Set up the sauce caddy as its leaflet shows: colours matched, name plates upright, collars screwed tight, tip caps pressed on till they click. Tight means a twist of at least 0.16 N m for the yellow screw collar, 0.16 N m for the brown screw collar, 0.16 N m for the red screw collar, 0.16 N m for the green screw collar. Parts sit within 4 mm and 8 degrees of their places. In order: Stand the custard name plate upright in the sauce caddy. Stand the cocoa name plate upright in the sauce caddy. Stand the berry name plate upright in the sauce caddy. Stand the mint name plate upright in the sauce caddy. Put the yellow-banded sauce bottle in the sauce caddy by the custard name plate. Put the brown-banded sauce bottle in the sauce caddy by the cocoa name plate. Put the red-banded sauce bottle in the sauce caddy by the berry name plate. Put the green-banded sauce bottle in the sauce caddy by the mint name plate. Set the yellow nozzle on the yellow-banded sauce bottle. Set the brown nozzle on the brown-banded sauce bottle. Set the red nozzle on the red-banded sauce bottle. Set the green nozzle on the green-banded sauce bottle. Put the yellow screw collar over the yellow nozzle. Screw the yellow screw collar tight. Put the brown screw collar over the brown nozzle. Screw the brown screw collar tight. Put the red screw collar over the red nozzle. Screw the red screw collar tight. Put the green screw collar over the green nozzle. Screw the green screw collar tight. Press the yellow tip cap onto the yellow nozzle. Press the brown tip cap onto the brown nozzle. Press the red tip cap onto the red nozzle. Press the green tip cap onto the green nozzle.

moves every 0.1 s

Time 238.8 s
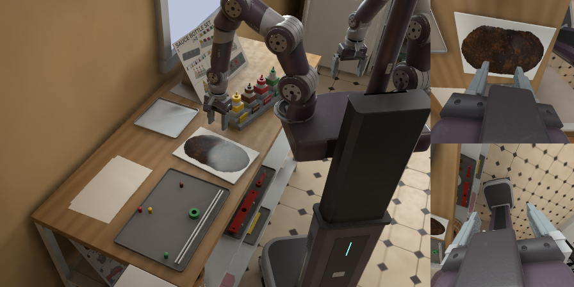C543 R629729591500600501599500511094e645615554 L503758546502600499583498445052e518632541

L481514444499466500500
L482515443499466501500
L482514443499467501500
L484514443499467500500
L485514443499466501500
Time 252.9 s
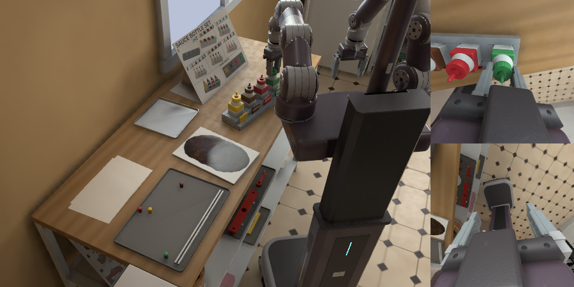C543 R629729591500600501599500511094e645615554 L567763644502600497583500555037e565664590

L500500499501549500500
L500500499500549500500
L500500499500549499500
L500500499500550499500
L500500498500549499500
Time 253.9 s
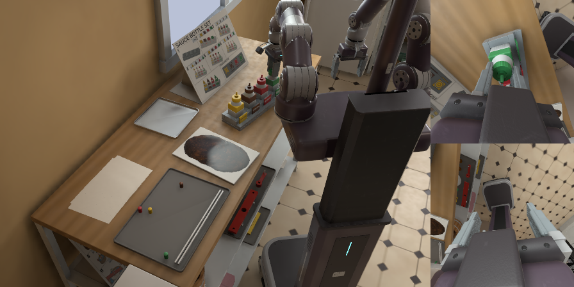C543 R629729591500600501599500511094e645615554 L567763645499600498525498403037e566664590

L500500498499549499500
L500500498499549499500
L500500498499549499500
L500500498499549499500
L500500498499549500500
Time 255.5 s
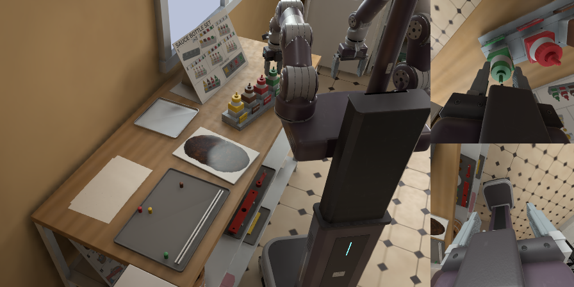C543 R629729591500600501599500511094e645615554 L567764645500600498403499476047e566664590

L500499499500488500500
L500498499500467501500
L500498499500453501500
L500498499500449501500
L500499498500449501500
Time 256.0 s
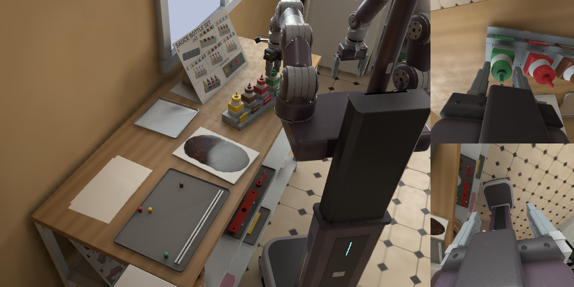C543 R629729591500600501599500511094e645615554 L567763645499600498436498423047e566664590

L501499498500448500500
L501499498500448500500
L500499499499448501500
L500499499499448501500
L500499499500449501500
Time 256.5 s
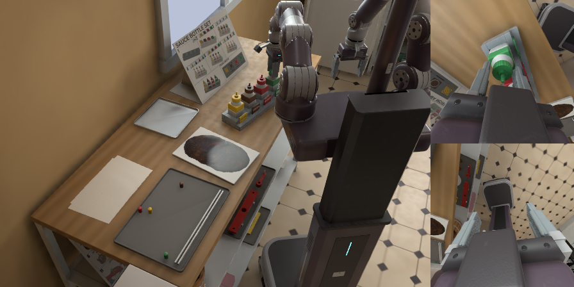C543 R629729591500600501599500511094e645615554 L567763645500600497530497405047e566665590

L501499498500448501500
L501499498500448501500
L501499499500449500500
L501499499500449500500
L500499499500448501500
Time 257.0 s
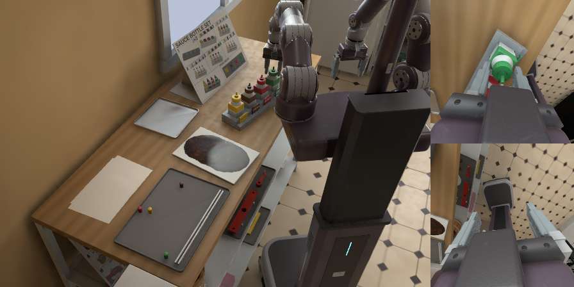C543 R629729591500600501599500511094e645615554 L567763644501600497597498474047e566665590

L500499499500448501500
L501499499500449500500
L501499499500449500500
L500499499500448501500
L500499499500449501500
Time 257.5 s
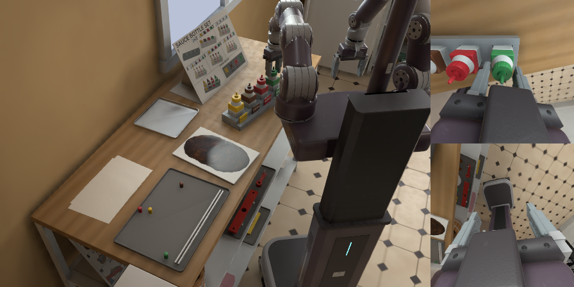C543 R629729591500600501599500511094e645615554 L567763644501600498574501567047e566664590

L500499499500460500500
L500499499500481500500
L500500499500496500460
L501500499500500500460
L500499499500501500463
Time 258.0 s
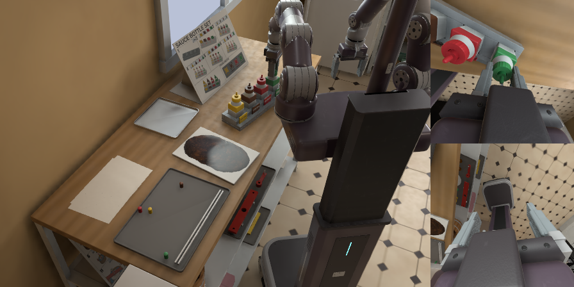C543 R629729591500600501599500511094e645615554 L567764645501600498545501589037e566664590

hold
L500499499500512500500
L500500499500531500500
L500500498500544499500
L500500498500549499500
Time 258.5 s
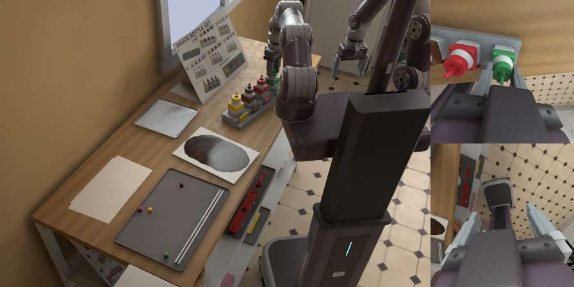C543 R629729591500600501599500511094e645615554 L567764645501600498577501563037e566665590

L500500498500549499500
L500500498500549499500
L500500498500549499500
L500500498500549499500
L500500498500549499500
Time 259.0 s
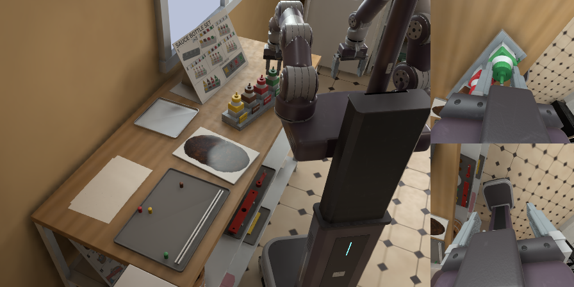C543 R629729591500600501599500511094e645615554 L567764645501600497596499474037e566665590

L500500498500549499500
L500500498499549499500
L500500498499548500500
L500500498500549499500
L500500498500549499500
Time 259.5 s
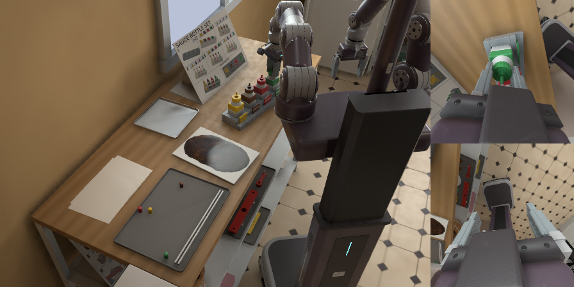C543 R629729591500600501599500511094e645615554 L567764645500600498535498406037e566665590

L500500498499549499500
L500500498499549500500
L500500498499549500500
L499500498499549499500
L499500498500550499500
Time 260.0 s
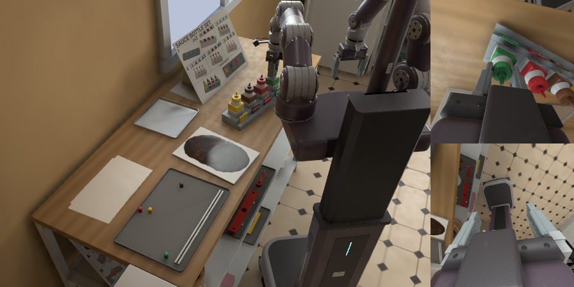C543 R629729591500600501599500511094e645615554 L567764645500600498445498416036e566665590

L500500499500550500500
L500500499499539500500
L500499499500520500500
L499499499500506500500
L499499499
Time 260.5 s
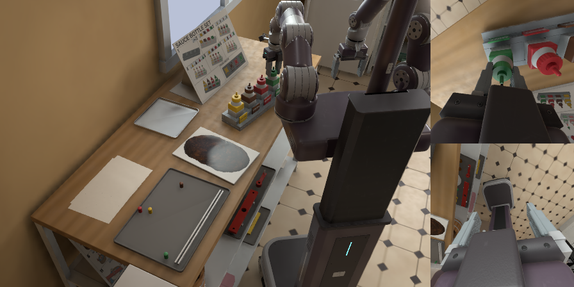C543 R629729591500600501599500511094e645615554 L567764645500600498410499456037e566665590

hold
L499499499500501501515
hold
L499499499500501500500
hold
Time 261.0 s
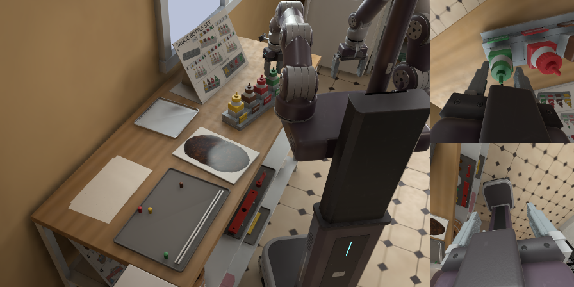C543 R629729591500600501599500511094e645615554 L567764645500600498410499457052e566665590

L500494499
L501485499
L497474493500498500500
L491463484500493500500
L482462472500489500476
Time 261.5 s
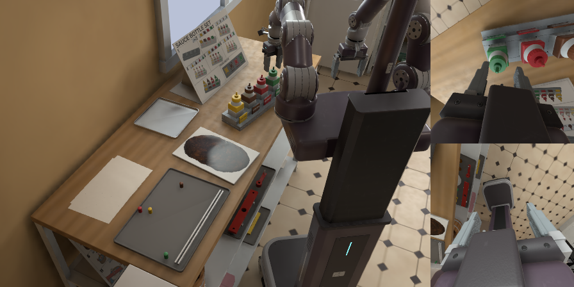C543 R629729592500600501599500511094e645615554 L565754642500600499412499453052e565655586

L473471459499487500500
Re500500500 L468482452499486500500e482461476
L466490449500485500500
L465496448499484501500
L465500447499484501500
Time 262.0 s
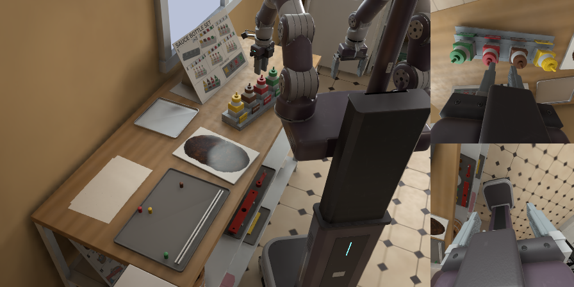C543 R629729591500600501599500511094e645615554 L547745617500600499428499431028e555635572

L465503447499484501500
L465505447499485501500
L465507447499485501500
L465508448499484501500
L465509448499484501500
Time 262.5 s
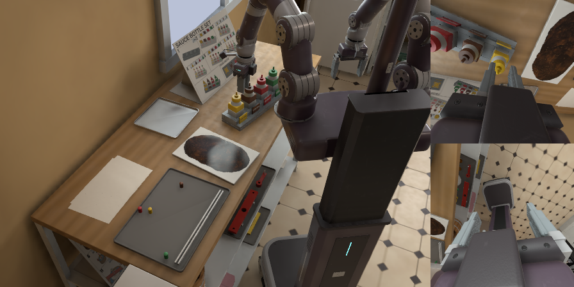C543 R629729591500600501599500511094e645615554 L528748589500600499451499413028e542629559

L466510449499485501500
L466510449499485501500
L466511449499484501500
L466512449499484501500
L466512448499485501500
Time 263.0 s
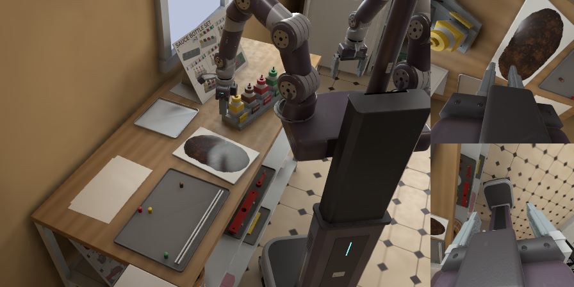C543 R629729591500600501599500511094e645615554 L508754563501600499479499402028e526631547

L466512447499485501500
L466512448499484501500
L467512449499484501500
L467512448499485501500
L467512448499485501500
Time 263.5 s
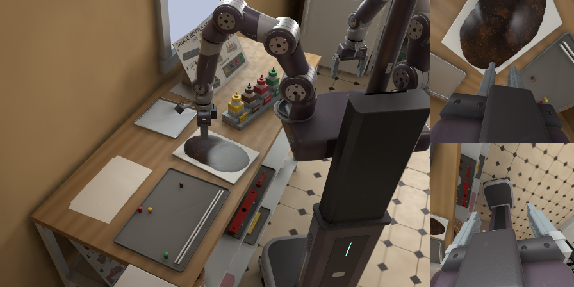C543 R629729591500600501599500511094e645615554 L489761536502600500507499400028e510637530

L466512448499484501500
L466512449499484501500
L466512449499485501500
L467513449499485501500
L467513449498484502500
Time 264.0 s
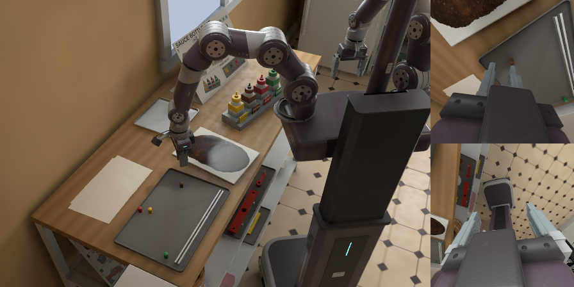C543 R629729591500600501599500511094e646615554 L470769509502600500536500407028e499648510

L467513449498484501500
L467513449498485501500
L467514449498485501500
L467515450499485501500
L473514459499487501500
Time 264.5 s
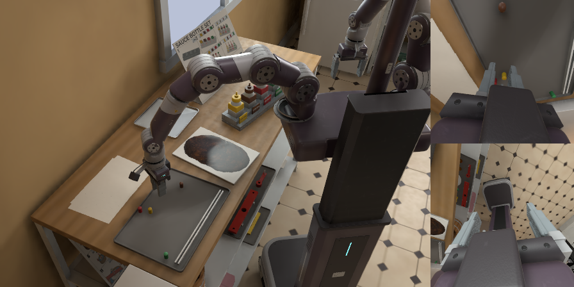C543 R629728591500600501599500511094e646615554 L451777482502600499561498421028e493665494

L483512473499491502500
L491508486499496502500
L497503494499498501500
hold
hold
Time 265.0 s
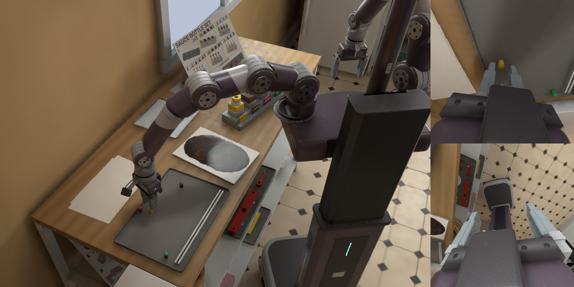C543 R629729591500600501599500511094e646615554 L446781474501600499568498427028e491674490

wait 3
L501499501
hold
L501499501
hold
hold
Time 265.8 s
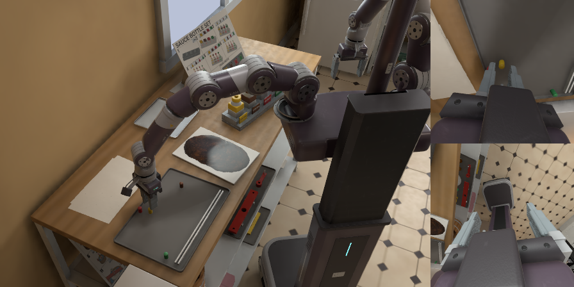C543 R629729591500600501599500511094e646615554 L445781474501600499568498427028e491674490

L502507501
L502514501
L501517500
L501516500
L501510500
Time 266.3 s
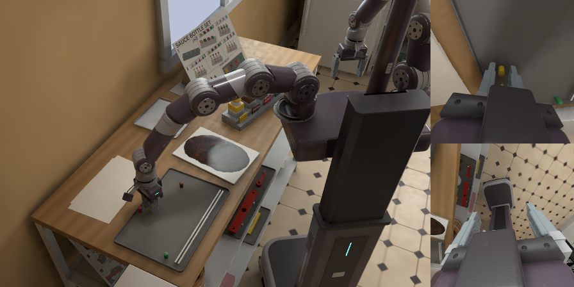C543 R629728591500600501599500511094e646615554 L446789474501600499568498427028e491680490

L501503500500500501472
hold
hold
hold
L501497501
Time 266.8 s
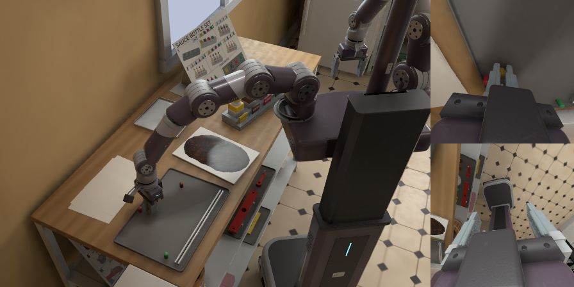C543 R629729591500600501599500511094e646615554 L446790474501600499568499427012e491681490

L503490504
L506482509
L515476524
L525475540
L531476548
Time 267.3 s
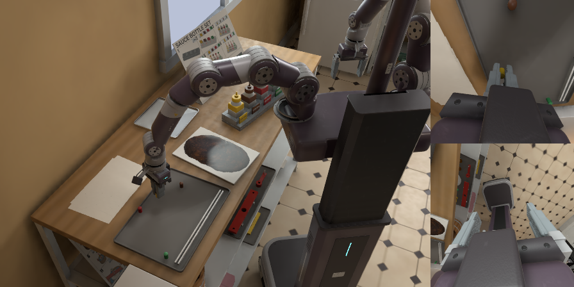C543 R629729591500600501599500511094e646615554 L454779487499600498568499427012e493666496

L532479551
L532481551
L532482552
L532483551
L533484551
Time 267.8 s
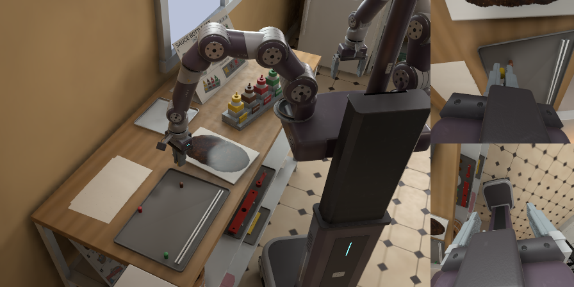C543 R629729591500600501599500511094e645615554 L471769515500600498568498427012e499649513

L533484552
L532485551
L532486551
L532485552
L533485551
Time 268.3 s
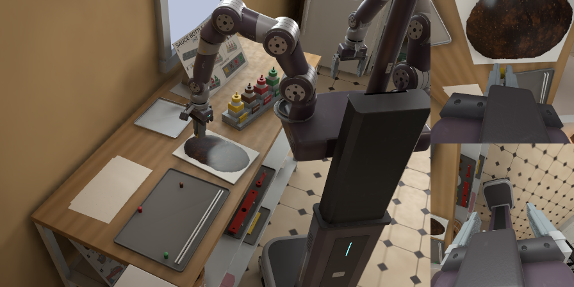C543 R629729591500600501599500511094e645615554 L489761542499600497568498427012e511638533

L533486551
L533486552
L532486551
L532486551
L533486551
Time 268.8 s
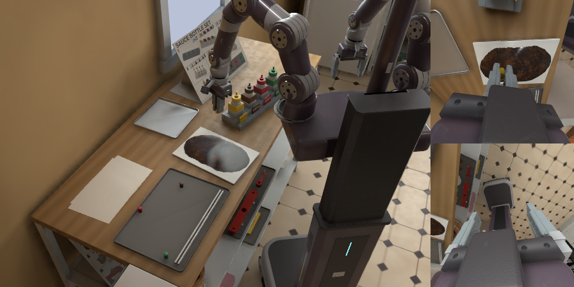C543 R629729591500600501599500511094e645615554 L506753570499600497568498427012e526633549

L533486551
L533486551
L533487550
L531490546
L521499532
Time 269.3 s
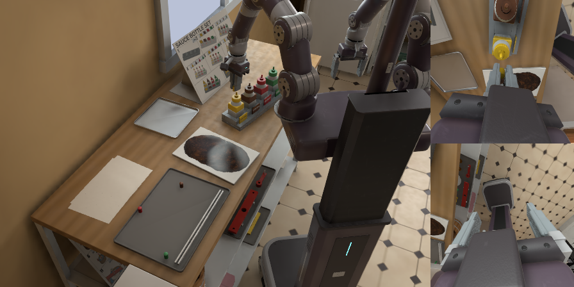C543 R629729591500600501599500511094e645615554 L523748596499600497568498427012e540632562

L511508516
L504507505
hold
hold
hold
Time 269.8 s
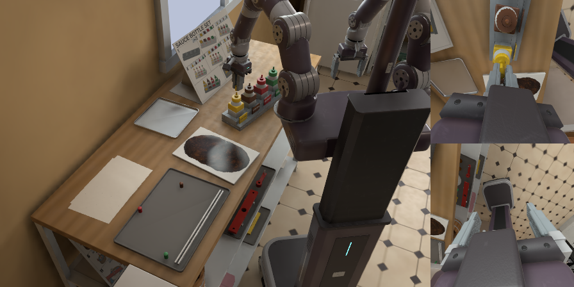C543 R629729591500600501599500511094e645615554 L525750598500600498568498427012e541634565

L501499500
hold
L500501499500501500500
L500503499
L501505499501500500500
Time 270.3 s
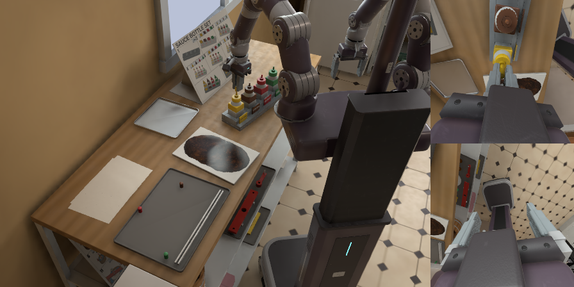C543 R629729591500600501599500511094e645615554 L525751599500600498567498426012e541635565

L501505499
L501505499
L501506499
L501506499
L501506499
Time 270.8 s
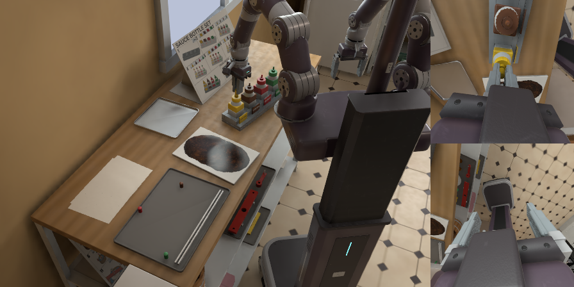C543 R629729591500600501599500511094e645615554 L525755599500600498567498426012e540637567

L501506499
L500506499
L500506499
L500506500
L501504499
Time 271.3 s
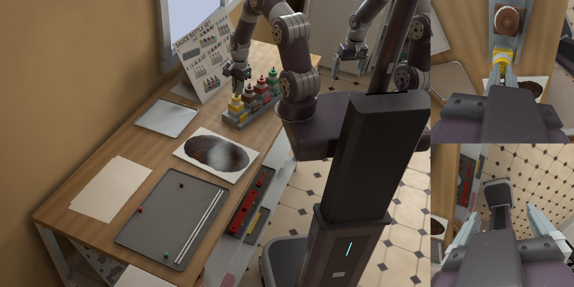C543 R629729591500600501599500511094e645615554 L525756598500600498568499426012e540639568

L501499499
L500497499
hold
L501497499
hold
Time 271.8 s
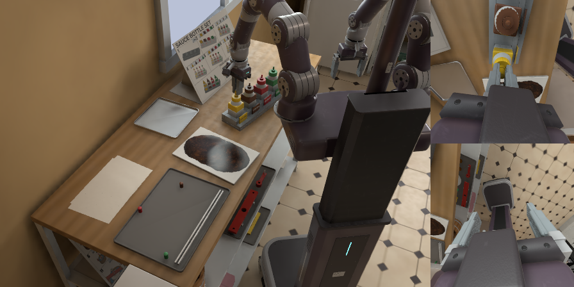C543 R629729591500600501599500511094e645615554 L525756599500600498567498426012e540638567

hold
hold
L501501499
L501502499500500500516
hold
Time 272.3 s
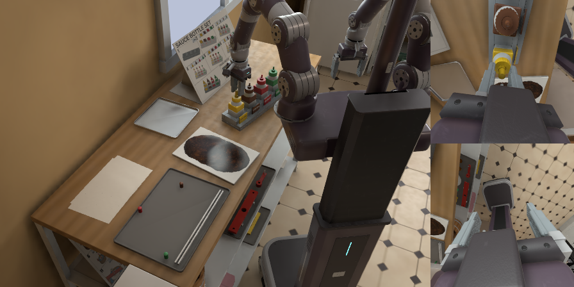C543 R629729591500600501599500511094e645615554 L525756599500600498567498426028e540638567

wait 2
L500498499
L500491499
L500483497
L494479485
L486480470500499500500
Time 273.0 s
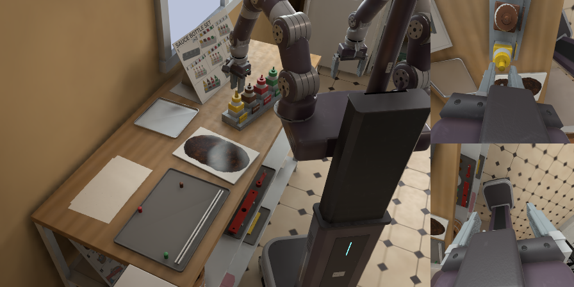C543 R629729592500600501599500511094e645615554 L523750596500600498568499426028e540633563

L478490458500498500500
L473502450499497500500
L473509449499497500500
L473513449499497500500
L473515449499497501500
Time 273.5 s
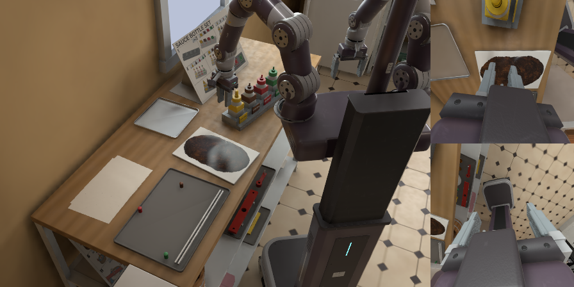C543 R629729591500600501599500511094e645615554 L509751571501600499571498430028e529630550

L474517448499498501500
L474518448499498501500
L474518448499497501500
L474518449499497501500
L474519449499497501500
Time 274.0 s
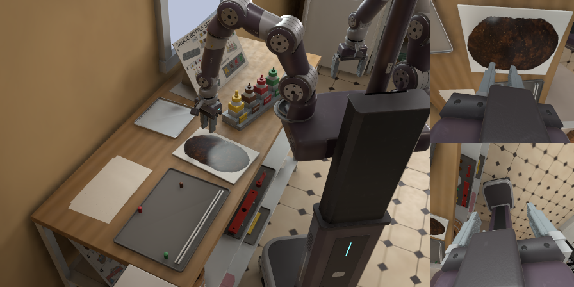C543 R629729591500600501599500511094e645615554 L494761544501600499574498433028e514637536

L475519449499497501500
L475519450499498501500
L474519449499498501500
L474519449499497501500
L475520451
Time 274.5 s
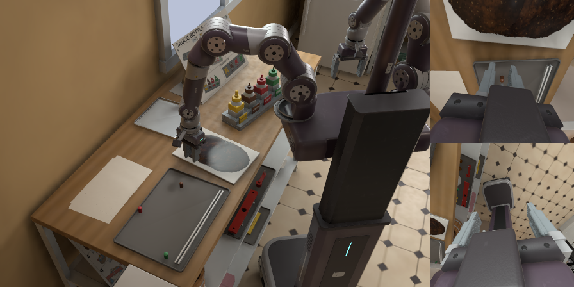C543 R629729591500600501599500511094e646615554 L479772517502600500578499437028e501649516

L477520455499498501500
L483517467499498501500
L491513480
L497507491
hold
